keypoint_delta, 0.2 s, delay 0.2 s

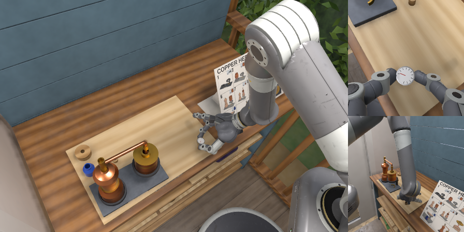R 178 862 500, -57 82 2, 0 -3 100, 25, tips 0 -27 175, 30 109 170, 0 22 177, -30 109 169. Base. Camera 940, 6 81 58, 100 -7 0

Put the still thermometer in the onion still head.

R454421477501500515501501486t500519493i500493503m500473488r500490506 B500500500
